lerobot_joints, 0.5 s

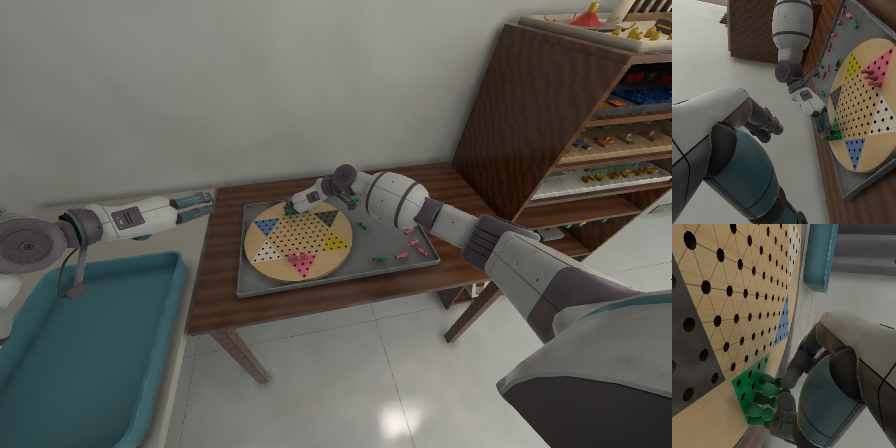R joints 65 40 -50 74 108 -38 -132, 894 -206 65, 82 20 -53, -25 97 -3, 0, tips 24 43 133, 27 71 136, 9 56 79. L joints 63 52 -42 115 80 -40 -67, 730 112 266, 72 -24 -66, 12 97 -22, 119, tips 21 14 152, 30 -130 154, 6 -130 154. Torso joints 481. Base. Camera 187 -35 684, 62 -30 -72, -44 -90 0
{"right_j1.pos": 65.4, "right_j2.pos": 40.3, "right_j3.pos": -49.7, "right_j4.pos": 74.3, "right_j5.pos": 108.1, "right_j6.pos": -38.1, "right_j7.pos": -132.2, "right_grip.pos": 0, "right_thumb_x.pos": 24.5, "right_thumb_y.pos": 43.0, "right_thumb_z.pos": 133.5, "right_index_x.pos": 27.0, "right_index_y.pos": 70.5, "right_index_z.pos": 135.8, "right_middle_x.pos": 9.1, "right_middle_y.pos": 56.1, "right_middle_z.pos": 78.7, "left_j1.pos": 62.9, "left_j2.pos": 51.5, "left_j3.pos": -42.4, "left_j4.pos": 114.5, "left_j5.pos": 79.8, "left_j6.pos": -39.7, "left_j7.pos": -67.1, "left_grip.pos": 100, "left_thumb_x.pos": 21.4, "left_thumb_y.pos": 13.6, "left_thumb_z.pos": 151.9, "left_index_x.pos": 29.9, "left_index_y.pos": -129.7, "left_index_z.pos": 153.6, "left_middle_x.pos": 5.8, "left_middle_y.pos": -130.2, "left_middle_z.pos": 154.5, "t1.pos": 480.9, "forward.pos": 0.0, "left.pos": 0.0, "turn_left.pos": 0.0}

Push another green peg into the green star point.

{"right_j1.pos": 65.2, "right_j2.pos": 40.1, "right_j3.pos": -49.5, "right_j4.pos": 73.9, "right_j5.pos": 108.1, "right_j6.pos": -38.1, "right_j7.pos": -132.5, "right_grip.pos": 0, "right_thumb_x.pos": 25.0, "right_thumb_y.pos": 47.3, "right_thumb_z.pos": 131.5, "right_index_x.pos": 28.0, "right_index_y.pos": 65.7, "right_index_z.pos": 133.0, "right_middle_x.pos": 9.1, "right_middle_y.pos": 56.2, "right_middle_z.pos": 78.7, "left_j1.pos": 62.9, "left_j2.pos": 51.5, "left_j3.pos": -42.4, "left_j4.pos": 114.5, "left_j5.pos": 79.8, "left_j6.pos": -39.7, "left_j7.pos": -67.1, "left_grip.pos": 100, "left_thumb_x.pos": 21.4, "left_thumb_y.pos": 13.5, "left_thumb_z.pos": 151.9, "left_index_x.pos": 29.9, "left_index_y.pos": -129.6, "left_index_z.pos": 153.6, "left_middle_x.pos": 5.8, "left_middle_y.pos": -130.1, "left_middle_z.pos": 154.5, "t1.pos": 480.9, "forward.pos": 0.0, "left.pos": -0.1, "turn_left.pos": 0.0}
